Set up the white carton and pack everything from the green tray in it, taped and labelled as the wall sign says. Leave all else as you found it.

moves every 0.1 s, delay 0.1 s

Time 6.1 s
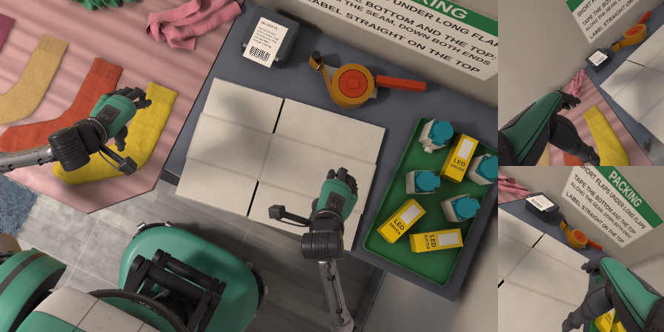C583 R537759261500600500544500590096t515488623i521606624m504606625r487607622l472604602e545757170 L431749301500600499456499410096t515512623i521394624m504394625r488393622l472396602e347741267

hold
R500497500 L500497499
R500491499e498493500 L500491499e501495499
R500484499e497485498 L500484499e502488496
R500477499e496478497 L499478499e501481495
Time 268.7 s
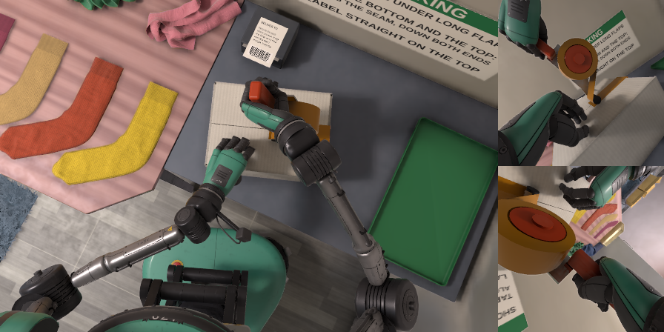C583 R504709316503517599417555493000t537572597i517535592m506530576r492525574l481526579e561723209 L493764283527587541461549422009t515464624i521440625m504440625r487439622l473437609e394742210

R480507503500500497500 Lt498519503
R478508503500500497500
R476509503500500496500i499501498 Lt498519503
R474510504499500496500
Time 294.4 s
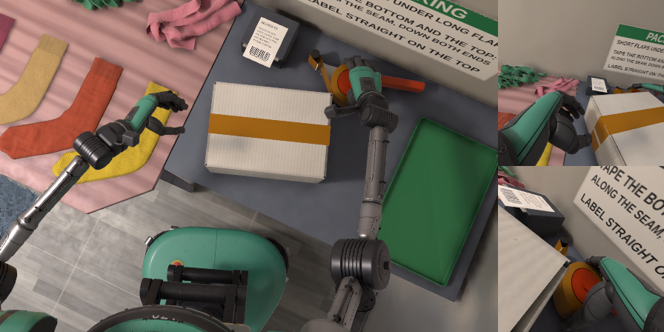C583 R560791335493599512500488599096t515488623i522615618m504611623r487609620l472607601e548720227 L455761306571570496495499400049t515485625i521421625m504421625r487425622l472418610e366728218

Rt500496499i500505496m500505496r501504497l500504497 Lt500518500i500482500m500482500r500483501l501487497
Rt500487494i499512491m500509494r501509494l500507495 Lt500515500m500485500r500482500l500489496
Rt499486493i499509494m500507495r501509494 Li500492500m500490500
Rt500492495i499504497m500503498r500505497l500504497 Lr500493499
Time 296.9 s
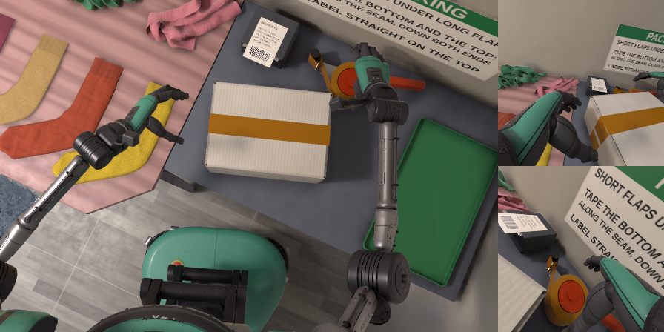C583 R559774335493599512499488599096t515477617i521616618m504617619r488618616l472612597e558718221 L455761306571570496495499400090t514506624i521401625m504401625r487400622l472402606e367728218

R524469492505500499500 L514535498
R522471487505500499500 L514533498
R520472483505500499500 L514530498
R517472480504500500500 L514524498
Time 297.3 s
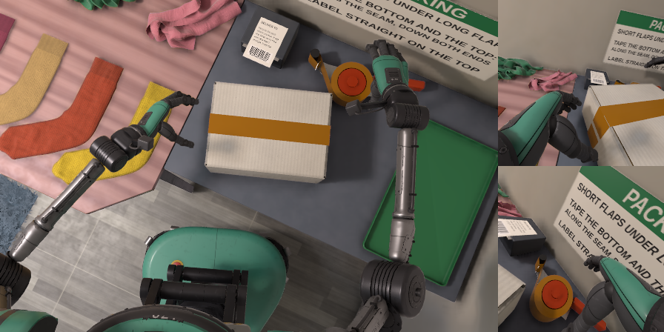C583 R569761331495598520499480598096t515477617i521616618m504617619r488618616l472612597e566717213 L460776305571570496495499400090t515505624i521401625m504401625r487400622l472402606e374733218

R516474477504501500500 L514517499
R515475474504501500500 L515509500500501500500
R515476472504500499500 L515504502500503500500
R514477471504500499500 L514501505500505500500
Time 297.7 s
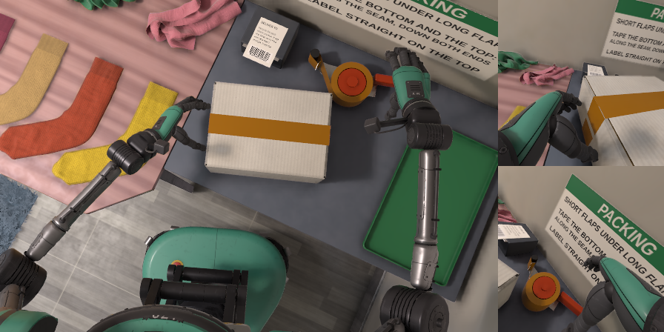C583 R576750321496596526500474597096t515477617i521616618m504617619r488618616l472612597e574713200 L467782305571570495494499400090t515505624i521401625m504401625r487400622l472402606e379734219

R513478471504500500500 L516499508500507500500
R513478470503500500500 L519499510500509500500
R514478470503500500500 L522500510500510500500
R514478471503500499500 L524500509500510500500
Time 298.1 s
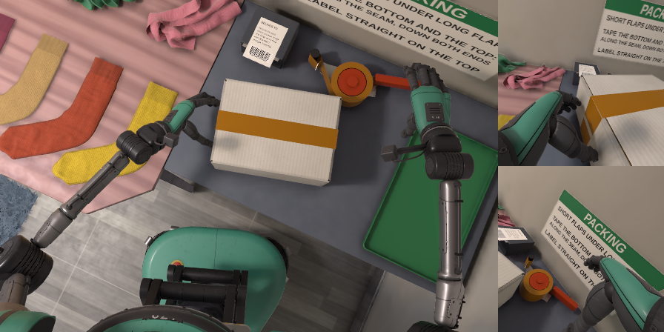C583 R581740308497595532500468595096t515477617i521616618m504617619r488618616l472612597e581705184 L473783309570570488484499401090t515505624i520400625m504401625r487400622l472402606e384731229

R513478471504500499500 L525499507500510501500
R514478471504500500500 L525499505500509501500
R516478471504500500500 L525499503500508500500i502501500
R517478471503501499500 L522498502500507500500
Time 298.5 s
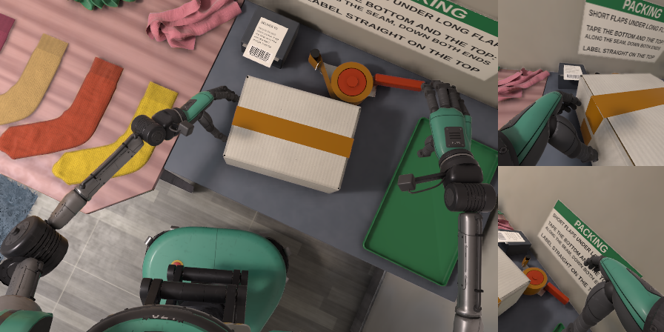C583 R586732298498593537500463593096t515477617i521616618m504617619r488618616l472612597e582703174 L482783312568571479472499404090t515505624i520400625m504401625r487400622l472402606e392729235

R519478472503501499500 L509494503i502501501
R518479474503500499500 L495491504e495495505
R512486483502500500500 L491494503501500500500e492496503
L496497501i499500500
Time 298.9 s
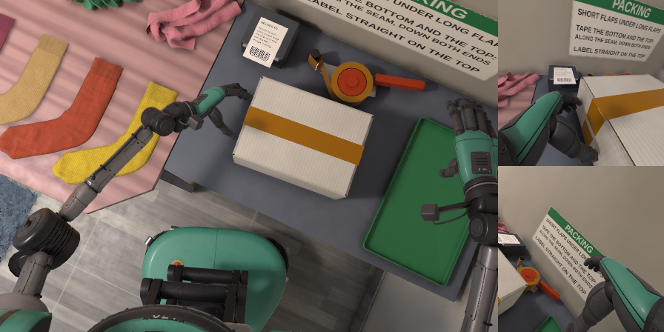C583 R594721286500591542499458591096t515477617i521616618m504617619r488618616l472612597e577708164 L486780313566571475466498406090t514505624i522401626m504401625r487400622l472402606e395726239

L499500501
hold
hold
hold
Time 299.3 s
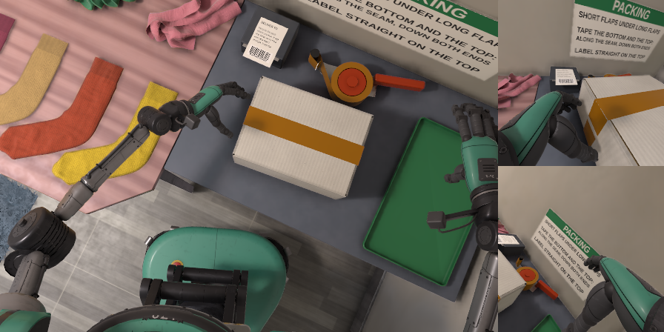C583 R595721285499591542500458591096t515477617i521616618m504617619r488618616l472612597e577708164 L485780313566571475466499406090t514505624i521401626m504401625r487400622l472402606e395726239

R499500499
R499503500e497509502 L499499500e498503501
R500506500e495516504 Le496506501
R500510500e495520504 Le494509502
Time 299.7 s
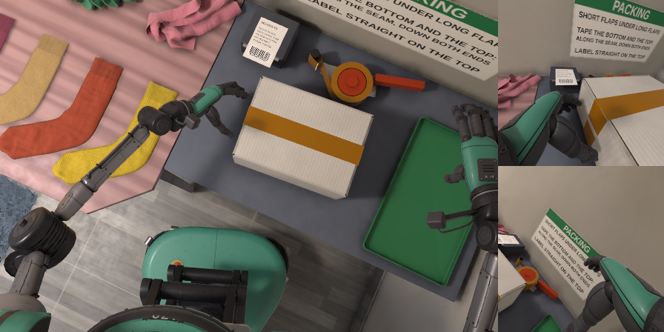C583 R594722285499591542500458591096t515477617i521616618m504617619r488618616l472612597e576711165 L485780313566571475466499406090t514505624i521401626m504401625r487400622l472402606e394728239

R500511500e496521504 Le493510503
R500514500e496523505 L500498500e492513503
R500516500e496525505 L499498500e491515504
R500518500e496527505 Le490516504
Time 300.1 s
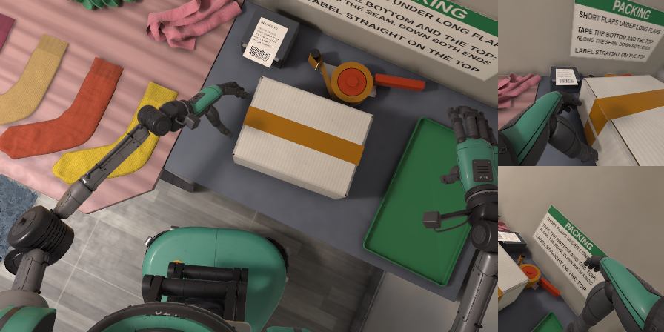C583 R594728285499591542500458591096t515477617i521616618m504617619r488618616l472612597e574721167 L485780313566571475466499406090t514505624i521401626m504401625r487400622l472402606e391733240

R500519500e496528505 Le490517505
R500520500e496528504 L500498500e491518505
R500521500e496528504 L499498500e492519505
R500521500e496528505 Le492519505
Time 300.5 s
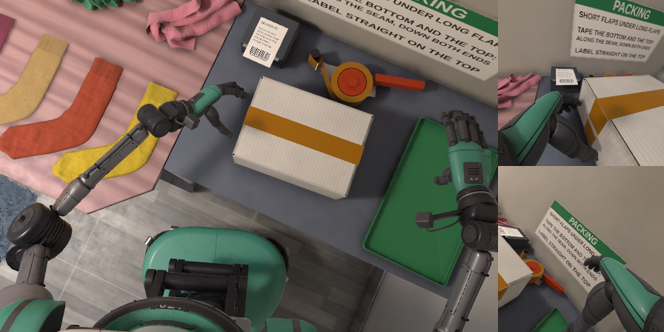C583 R594737285499591542500458591096t515477617i521616618m504617619r488618616l472612597e572733168 L485780313566571475466499406090t514505624i521401626m504401625r487400622l472402606e387741242

R500520500e496527505 L499499500500500500500e493518506
R500519500e497526504 Le494518506
R500518500e497524504 L500499500e495517506
R500517500e497522504 Le495515505
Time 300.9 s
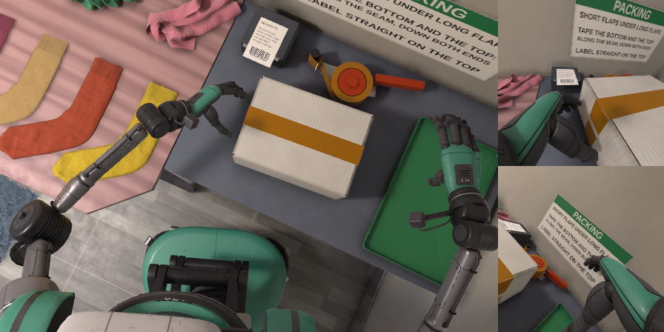C583 R595744285500591542500458591096t515477617i521616618m504617619r488618616l472612597e571742170 L485780313566571475466499406090t514505624i521401626m504401625r487400622l472402606e385746244

R500513500e497519504 L500499500e496512505
R500510500e497517504 Le497511504
R499508499e497514503 L500501500
R499506499e497510503
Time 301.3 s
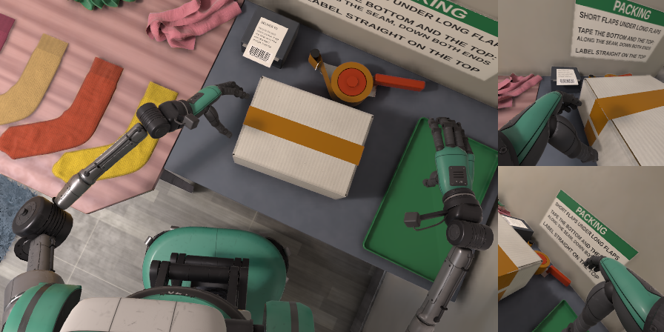C583 R595751285500591542500458591096t515477617i521616618m504617619r488618616l472612597e569752172 L485780313566571475466499406090t514505624i521401626m504401625r487400622l472402606e383753246

Re497506502
hold
hold
R500501500
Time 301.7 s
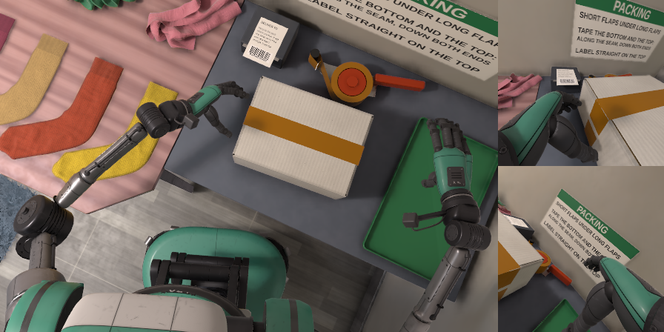C583 R594752285500591543500457591096t515477617i521616618m504617619r488618616l472612597e569753172 L485780314566571475466499406090t514505624i521401626m504401625r487400622l472402606e383754246

hold
L499501499t501498500m500501500l500501501
L496501495505502503500t501492500i500505499m500507500r500506500l500506503
L491500490511504506500t500487500i500511499m500512500r500511500l500510504
L489500487515505507500t500487500i500511500m500512500r500511500
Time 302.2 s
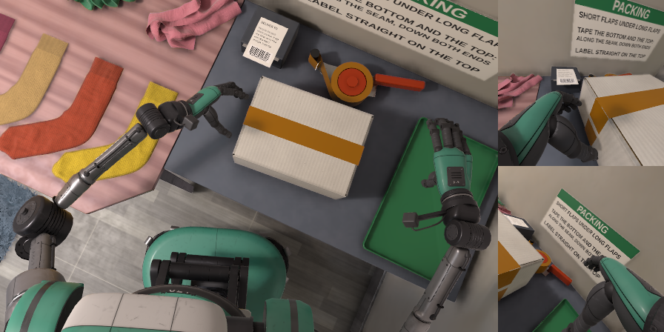C583 R594752285499591542500458591096t515477617i521616618m504617619r488618616l472612597e569753172 L484780312564574477464502407081t515500624i521404626m504405625r487403622l472405607e380753245

L488501487516506508500t500487500i500511500m500512500r500511500l500510501
L488501488516507508500t500487500i500513500m500512500r500512500l500511500
L489500491516507507500t500488500i500512500m500512500r500512500l500509499
L489500494516507507500t500490500i500512500m500512500r500512500l500510500
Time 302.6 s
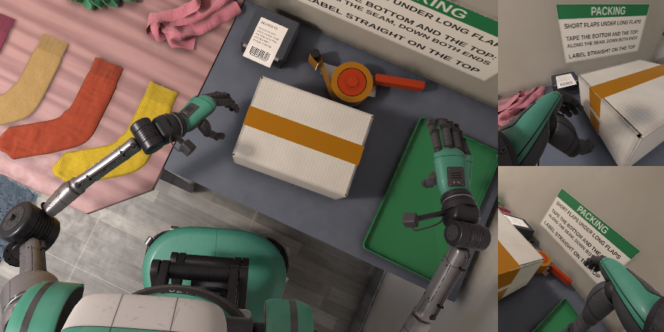C583 R594752285499591542500458591096t515477617i521616618m504617619r488618616l472612597e569753172 L479781307553584491454519413049t515484624i521420625m504421625r487419622l473420609e373753242

L489500496517507507500t500491500i500512500m500512500r500512500l500511500
L489499498517507506500t500492500i500505500m500505500r500506500l500505500
L490499500516507505500t500498500i500505500m500505500r500506500l500504500
L490499503516507505500t500497500i500503500m500502500l500502500
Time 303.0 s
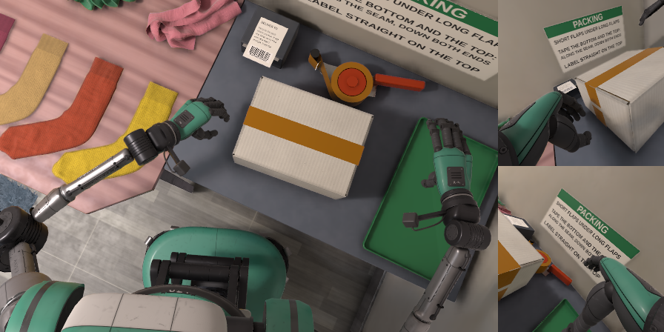C583 R594752285499591542500458591096t515477617i521616618m504617619r488618616l472612597e569753172 L474780307544589507443534425027t515474624i521431625m504432625r487431622l473429609e368751239

L490499507517507505500t500498499
L491498511517507505500t500501500i500501500l500501500
L492498515517508504500t500499500i500501500m500501500l500501500
L493498520517508502500t500494499i500504499m500502499
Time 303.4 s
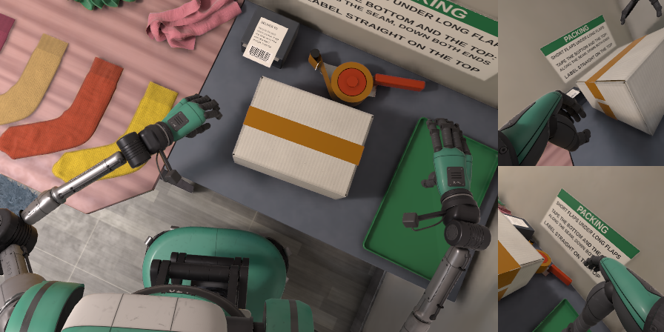C583 R594752285500591542500458591096t515477617i521616618m504617619r488618616l472612597e569753172 L470780311539589525433546442024t515473624i521434625m504435625r487434622l473432609e364747239

L494498524517508501500t500501500i500501500m500500499
L497497527515507500500t500501500i500499500m500499500
L500496529512506498500t500502501
L502497531511505497500
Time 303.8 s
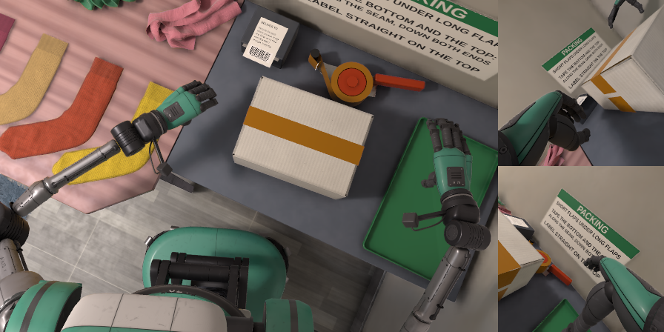C583 R594752285500591542500458591096t515477617i521616618m504617619r488618616l472612597e569753172 L467778322542581541427557462022t515472624i521435625m504435625r487434622l473432609e364738247

L504497538511503494500e518456536
L508496547511501489500e532470533
L516498542507499486500e539495524
L521499533503496484500
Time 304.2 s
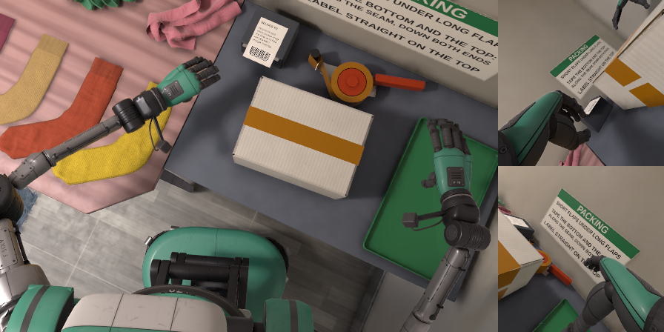C583 R594752285500591542500458591096t515477617i521616618m504617619r488618616l472612597e569753172 L469776338551570550432568473022t515472625i521435625m504434625r487434622l473432609e371726258

L523503519500494483500
L523504509497492483500
L522506499495490483500
L521507493494489484500
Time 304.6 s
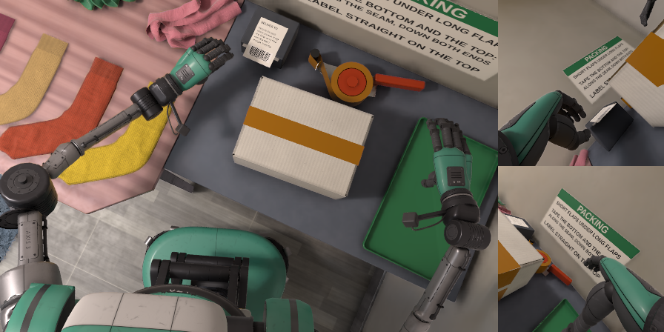C583 R594752285500591542500458591096t515477617i521616618m504617619r488618616l472612597e569753172 L479776348562555556455584469022t515471625i521434625m504434625r487434622l473432609e387737260

L521508488494488485500
L521507484494489486500
L514505487495492490500
L505502494
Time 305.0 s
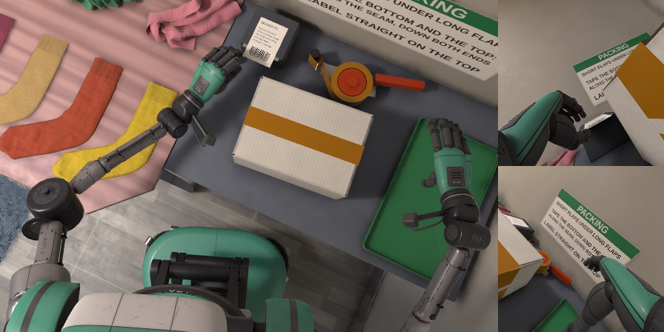C583 R594752285500591542500458591096t515477617i521616618m504617619r488618616l472612597e569753172 L488779343563547562479587456022t515471625i521434625m504434625r487434622l473432609e393751252

hold
hold
L506502504
L511503509
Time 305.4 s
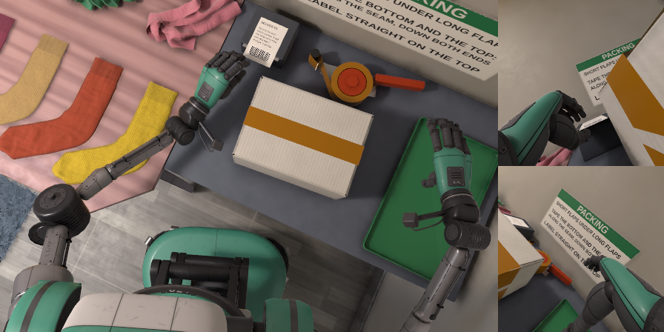C583 R594752285500591542500458591096t515477617i521616618m504617619r488618616l472612597e569753172 L489780343563546563481587455022t515472625i521434625m504434625r487434622l473432609e395751252

L512503510
L510503509
L509503508
L508502508
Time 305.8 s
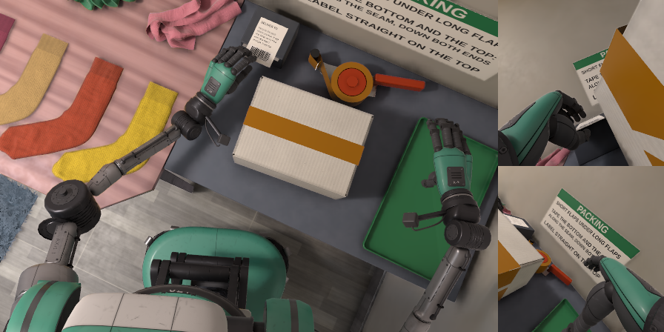C583 R595752285500591542500458591096t515477617i521616618m504617619r488618616l472612597e569753172 L493781347563546563481587455022t515471625i521434625m504434625r487434622l473432609e403750255

L508502508
L508502507
L505501504
L501500502
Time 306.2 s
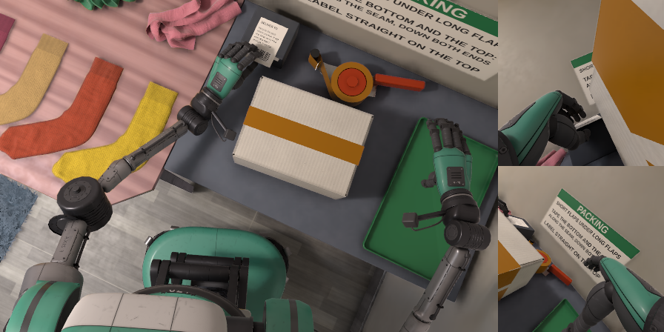C583 R594752285500591542500458591096t515477617i521616618m504617619r488618616l472612597e569753172 L497782350563546563481587455022t515472625i521434625m504434625r487434622l473432609e409748256

hold
hold
Lt500496500i500502500m500503500r500504500l500503500
Lt500494500i500505500m500505500r500506500l500505500
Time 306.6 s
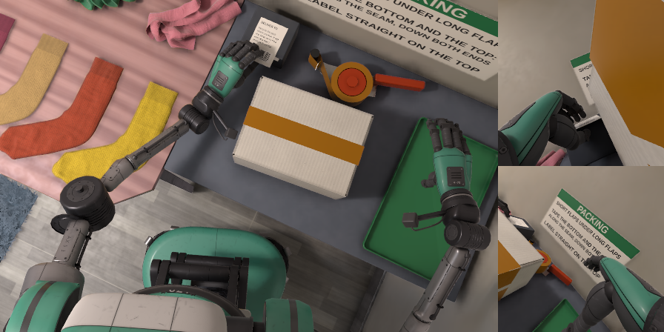C583 R594752285500591542500458591096t515477617i521616618m504617619r488618616l472612597e569753172 L497782351563546563481587455022t515471625i521435625m504435625r487434622l473432609e409748256

Lr500506500l500505500
Lt500495500i500505500m500505500r500506500l500505500
Lt500495500i500505500m500505500r500506500l500505500
Lt500495500i500505500m500505500r500506500l500505500
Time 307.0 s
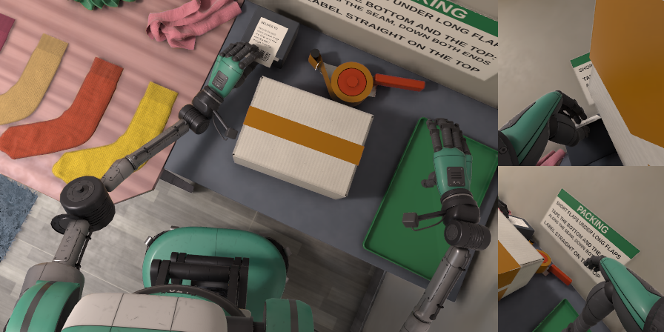C583 R594752285500591542500458591096t515477617i521616618m504617619r488618616l472612597e569753172 L497782351563546563481587455010t515465625i521440625m504440625r487441622l473439609e409748256

Lt500495500i500505500m500505500r500506499l500505500
Lt500500499i500505500m500505500r500501499l500505500
Lt500500499i500505500m500501500l500505500
Lt500494498i500501499m500501499r501503499l500504500
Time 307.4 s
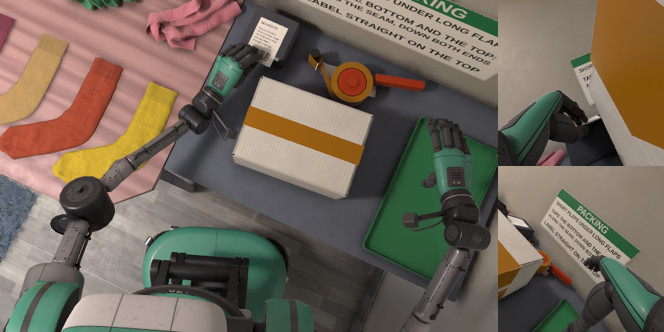C583 R594752285500591542500458591096t515477617i521616618m504617619r488618616l472612597e569753172 L497782351563546563481588456003t515464625i521447626m504445626r487444622l473446609e409748256

Lr501501500
hold
Lm500502499r500502499
Lt500497500i500501500
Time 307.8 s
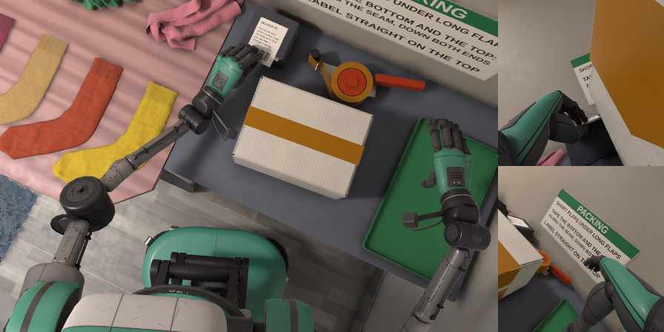C583 R594752285500591542500458591096t515477617i521616618m504617619r488618616l472612597e569753172 L497782350563546563481588456001t515461624i521446625m504444626r488443622l473448609e409748256

L500500500r500502499
L500497500
L500494500
L500493500e496496502
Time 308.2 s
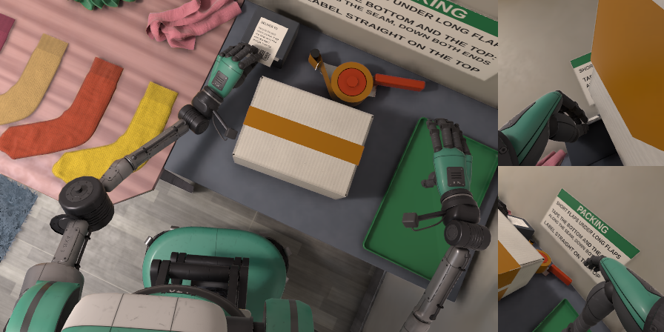C583 R594752285500591542500458591096t515477617i521616618m504617619r488618616l472612597e569753172 L497781350563546563481587455000t515460625i521446625m504444626r487444622l473448609e408748256

L500492500t500497499m500503499l500501500
L500487500
L500483499i500502499m500501500
L500481499
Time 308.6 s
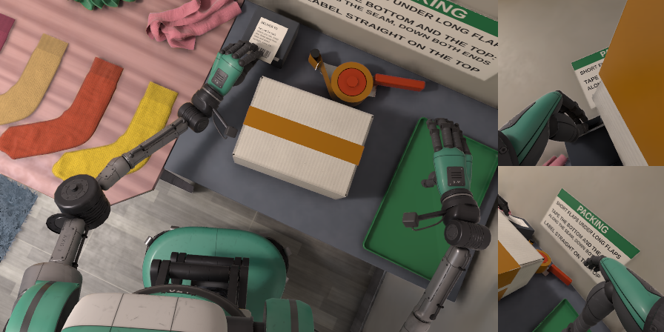C583 R595752285499591542500458591096t515477617i521616618m504617619r488618616l472612597e569753172 L497777351563546563481587455000t515459624i521446625m504446625r487445621l473449609e406747257

L499481500
L499481500
L500481500
L500481500
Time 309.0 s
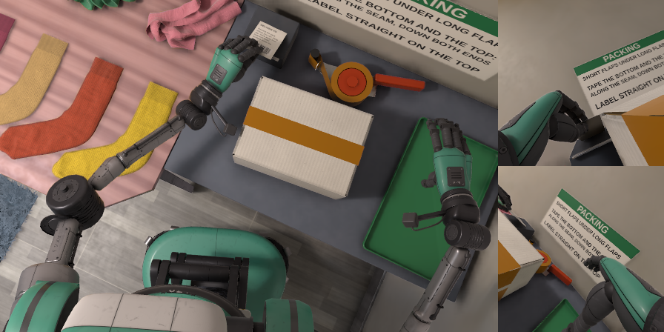C583 R594752285499591542500458591096t515477617i521616618m504617619r488618616l472612597e569753172 L497768351563546563481587455000t515459624i521446625m504446625r487445621l473449609e402747257

L500482500e494498502
L500489500
L500496500
hold
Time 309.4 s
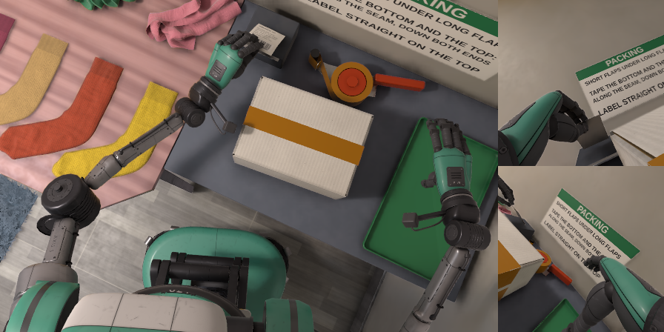C583 R594752285499591542500458591096t515477617i521616618m504617619r488618616l472612597e569753172 L497764351562546563481587455000t515459624i521446625m504446625r487445621l473449609e400746257

hold
R489499503501496500500t500503501i500499501m500498502r500496502l500492506 L508484485501498499500
R477498506502492501500t500508504i500493504m500492505r500490505l500487508 L515469470502497497500e495514489
R472497506503490501500t500511506i500489507m500488506r500487506l500486508 L517465460502497497500e493510491
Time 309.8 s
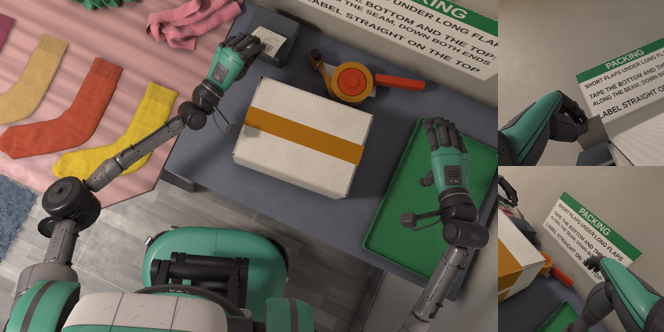C583 R590752287497590543495457590096t515480619i521614619m504614621r488614618l472604602e569754173 L500758345562545565484588455000t515459624i521446625m504446625r487445621l473449609e399750254

R472497506503490501500t500509505i500489506m500487504r500488504l500491505 L516471456502497498500
R472497506503490501500t500509503i500489504m500488502r500490501l500492503 L516476453502497499500
R473497506502490501500t500511502i500489502m500489501r500489500l500490502 L516480452501497499500
R472498506502490501500t500509501i500490500m500487500r500488500l500490502 L516481450500498499500
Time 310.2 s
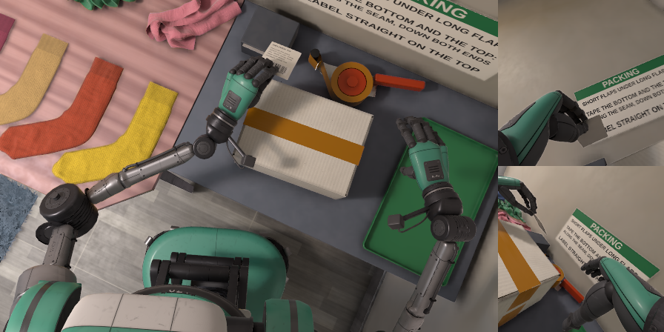C583 R578751289489588546482453586091t515493624i521599626m504598625r488598621l473589609e568755174 L507747326559542568487589456000t515459624i521446625m504446625r487445621l473449609e397753252

R472499506503490501500t500510500i500489500m500488500r500487500l500489500 L516483449500498499500
R472499506503490502500t500512500i500489500m500488500r500488500l500488500 L515486448500498500500
R472499506503490502500t500512500i500488500m500488500r500488500l500489500 L515489448499498500500
R472500505502491501500t500512500i500488500m500488500r500488500l500488500 L514496449498497501500
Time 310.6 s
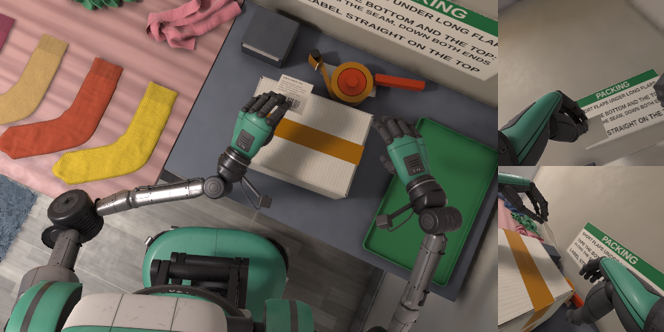C583 R565750292480586547471449581062t515507624i521585626m504583625r488583621l473575609e568756177 L514741304557543570489588455000t515459624i521446625m504446625r487445621l473449609e401757248

R473502505502491501500t500511500i500488500m500488500r500488500l500488500 L513503452497497501500
R472503505503490502500t500511500i500488500m500488500r500488500l500495500 L508514470497497501500
R472504505503490502500t500510500i500488500m500488500r500488500l500496500 L503523490e503506493
R472505505503490501500t500510500i500487500m500489500r500490500 L500525500499500501500
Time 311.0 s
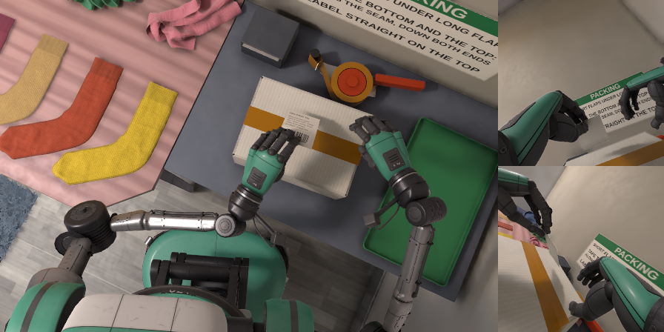C583 R554751293473584547462446575038t515518624i521572626m504570625r488569622l473565609e567757178 L518745290554547570489586451000t515459624i521446625m504446625r487445621l473449609e406761244

R475505505503491501500t500511500i500494500m500495500r500495500 L499521502
R484503502502494501500t500511500i500494500m500496500r500497500 L500519500
Rt501506499i500495499m500497499 L501518499
Rt500501500i500497500m500498500 L501516499
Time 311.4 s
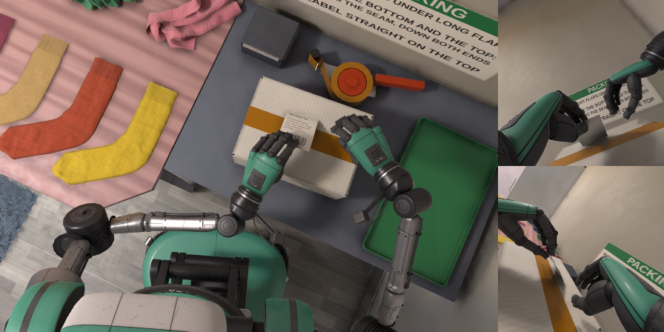C583 R546753295467582546455443569014t515532624i521561626m504561625r488562622l473563609e565759181 L518755290554547570489586451000t515459624i521446625m504446625r487445621l473449609e405763241

Rt500503499i500498499 L500515500
Rt501510497i500496498m500498499 L500514500
Rt500501500i501500500m499500500 L500512500
Rt500504499i500498500m500499499 L500507500
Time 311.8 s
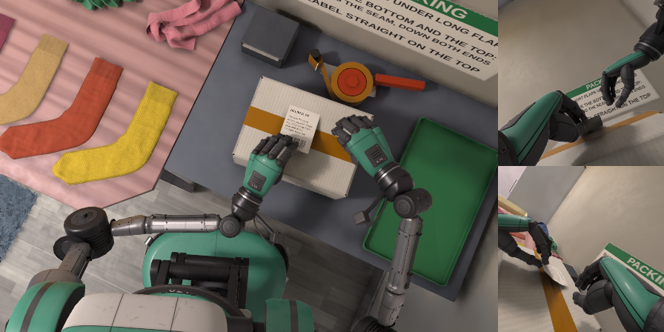C583 R546753295467582546455443569006t516537623i521557624m504559625r488561622l473563609e565759181 L518761290554547570489586451000t515459624i521446625m504446625r487445621l473449609e404764240

Rt500506498i500497499m500498499
Rt500497501i500502500m500501500
Ri500504501
R498500501m500502501
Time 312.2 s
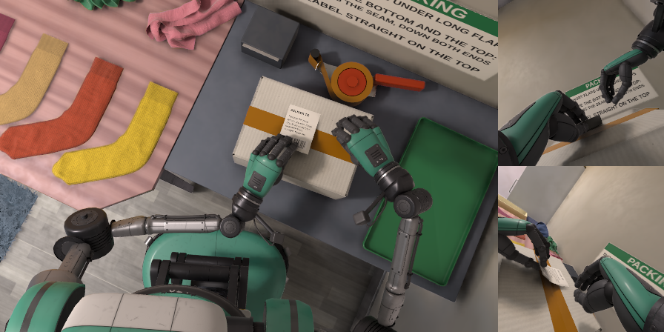C583 R546753295467582546455443569008t515536623i521559625m504559625r488561622l473563609e565759181 L518762290554547570489586451000t515459624i521446625m504446625r487445621l473449609e404764240

R487501505 L500500500
R475503510 L500501501
R469503512 L499501501500501500500
R468503513 L499501500
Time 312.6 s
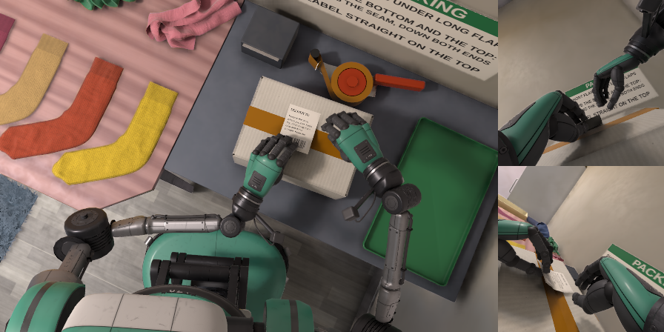C583 R537754298467582546455443569012t515533624i521560625m504560625r488561622l473563609e565759184 L518762290554547570488586451000t515459624i521446625m504446625r487445621l473449609e404764240

R468503512 L500500500500501501500
R470504511 L500501500500501501500
R478508508 L500500500501501501500
R487512505
